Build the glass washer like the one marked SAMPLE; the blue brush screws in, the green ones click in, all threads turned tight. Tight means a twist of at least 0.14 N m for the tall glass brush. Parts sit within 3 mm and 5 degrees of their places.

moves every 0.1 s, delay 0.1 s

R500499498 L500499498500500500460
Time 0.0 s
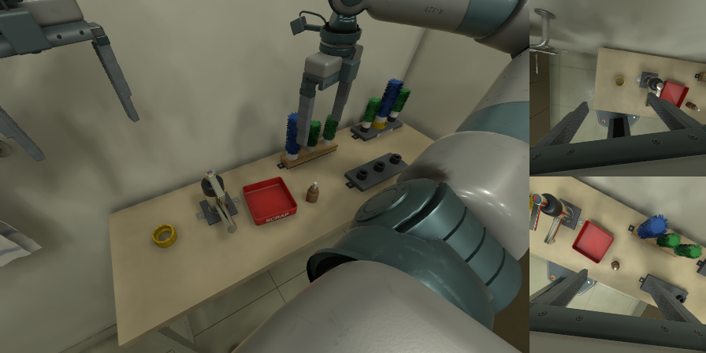C547 R537579366500600500570500572128e619523349 L434553326500600500570500572128e390499255 E455547

L500507498500500500460
L501520498500500500460
L502538499500501500486
L502554499500502500500
R500499499 L502565499500505500500e488534510
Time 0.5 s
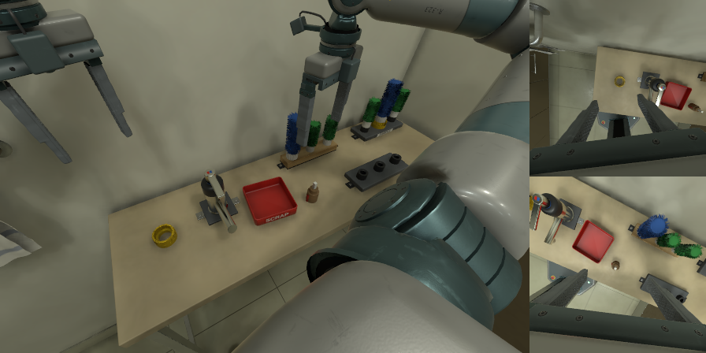C547 R537579366500600500570500572128e619523349 L435561326500600500570500572084e388502256 E455547

L503571499500508500500e488538510
L504572499501510499500e489540511
L504573499501511500500
L503572499501511500500
L503572498500511500500
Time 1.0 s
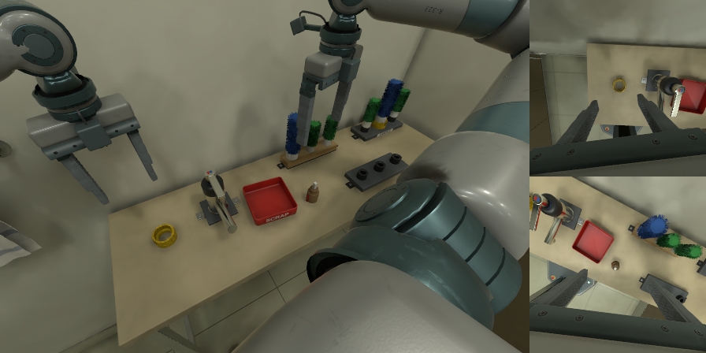C547 R537579366500600500570500572128e619523349 L436589327500600500578500563084e383516259 E455547

L503572498500511500500
L504571498500510500500
L504564499501509500500e499539509
L503553499501508500500e501533508
L502535499e501521505
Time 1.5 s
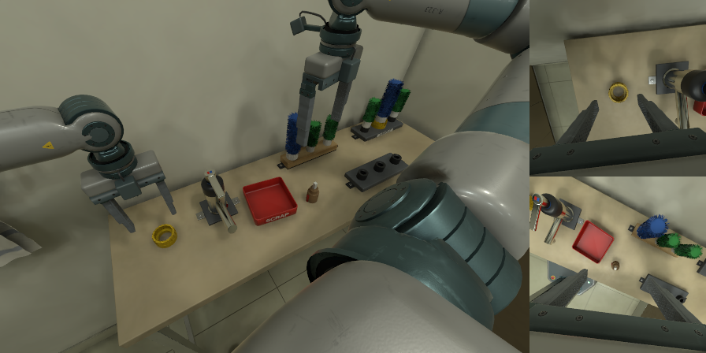C547 R537579366500600500570500572128e619523348 L437620327500600500586500551084e382537264 E455547

L501519498500503500500
hold
hold
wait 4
L500497498
hold
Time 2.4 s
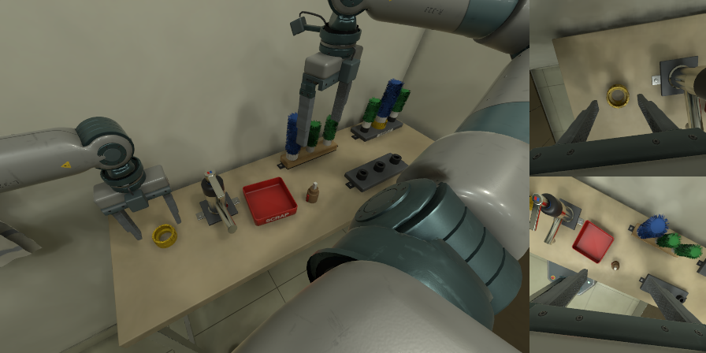C547 R537579366500600500570500572128e619523349 L437625327500600500588500548084e382540265 E455547

hold
hold
L500500499500500500492
L500506499
L500513499
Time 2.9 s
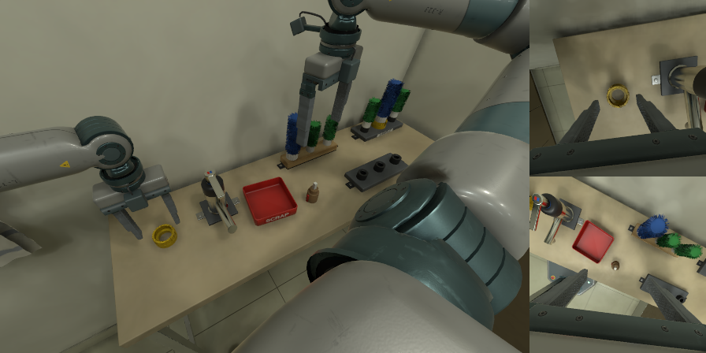C547 R537579366500600500570500572128e619523349 L437625326500600500588500548076e382540265 E455547

L500523499501500499500
L500529499
L500529498
L500523498
L500514498
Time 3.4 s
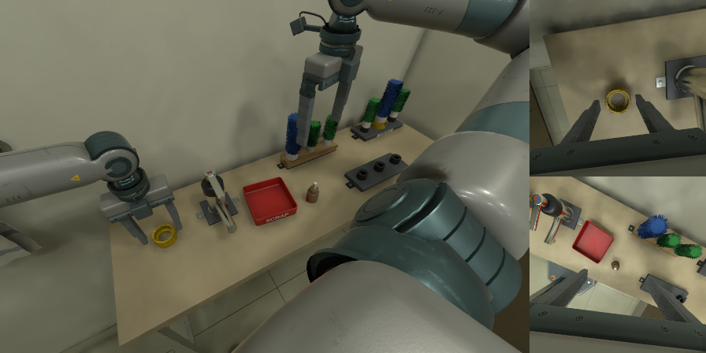C547 R537579366500600500570500572128e619524349 L437634326501600500588499548076e381547265 E455547

L500506499
hold
hold
hold
L500499498500500500477
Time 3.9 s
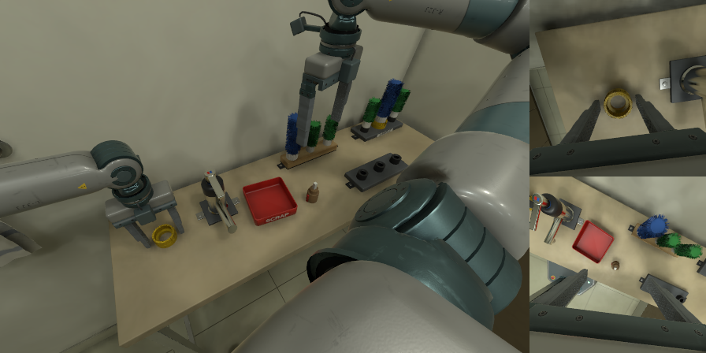C547 R537579366500600500570500572128e619523349 L437637327501600500588499548076e381548265 E455547

hold
hold
L500499499
L500493499
L500482499500500500495
L498467496500497500500
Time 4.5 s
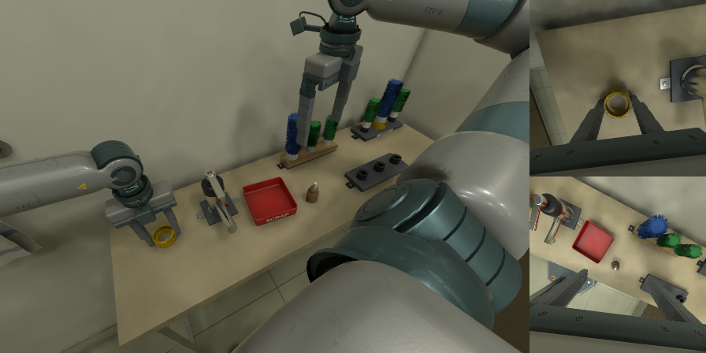C547 R537579366500600500570500572128e619523349 L437636326501600500588499548057e381547265 E455547

L494453492500491501500
L489443488500486500500e491463485
L484439483500482500500e488460479
L480438480500480500500e487457474
L478439478500480500500
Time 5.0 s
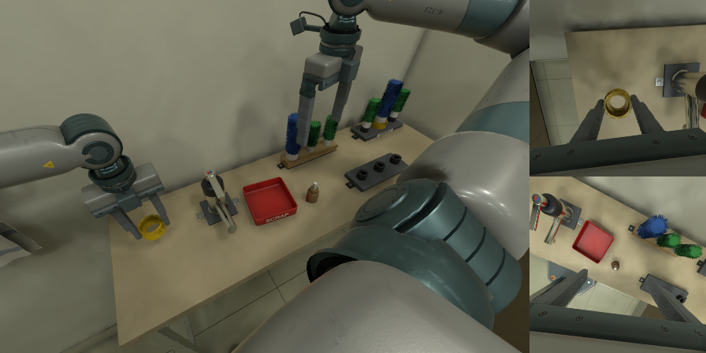C547 R537579366500600500570500572128e619523348 L434619324500600501581499559057e378536261 E455547

L477439478499480500500
L476441477499480500500
L478447479499482500500
L482458482500485500500
L488471487500490500500
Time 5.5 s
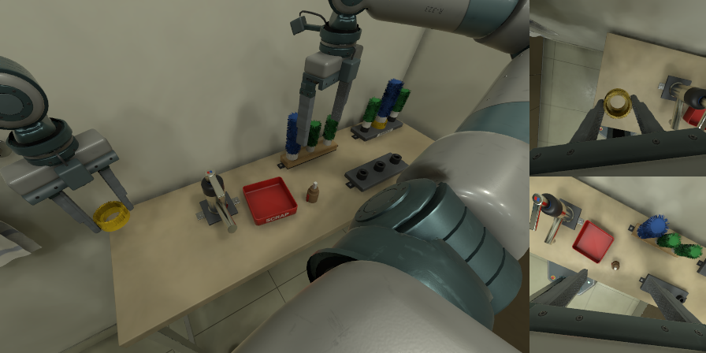C547 R537579366500600500570500572128e619523349 L425595316500600500561500579057e373521248 E455547

L493483492
hold
hold
hold
hold
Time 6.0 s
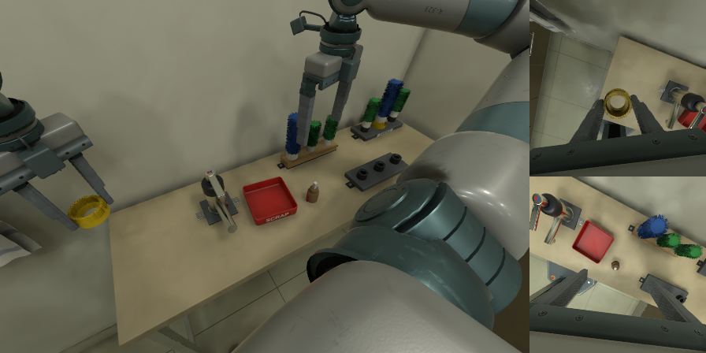C547 R537579366500600500570500572128e619523349 L422588313500600500554500584057e372516244 E455547

B500499498
B499497491
B498493482
B496488471
B495484462
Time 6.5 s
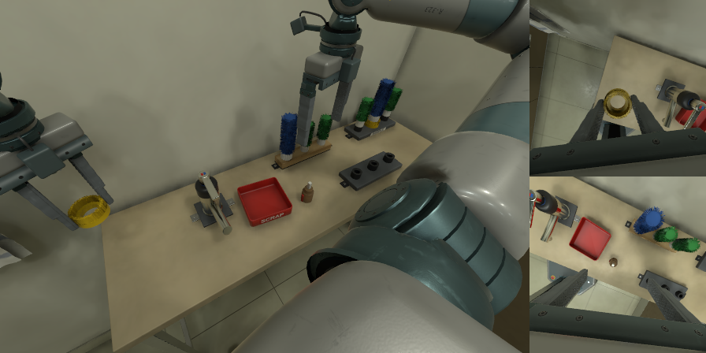C547 R537578366500600500570500572128e618523350 L423588313500600500554499584057e372516243 E455547

B494481453
B493478445
B491475437
B490472430
L501499498 B489471425
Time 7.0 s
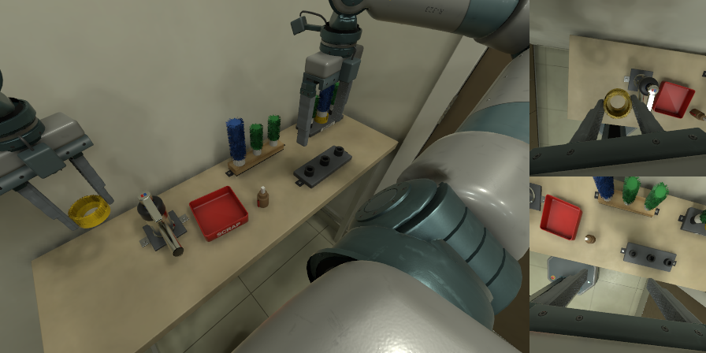C547 R537579366500600500570500572128e615523350 L423588313500600500554500584057e371516239 E455547

B489469421
B488468418
B488467416
B487467415
B488467416
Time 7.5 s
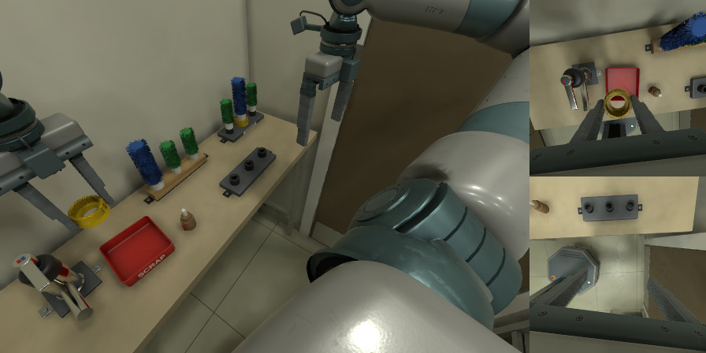C547 R537579366500600500570500572128e619523348 L422588312500600500554500584057e372516243 E455547

B488468418
B489469421
B489471425
B490473431
B491475438
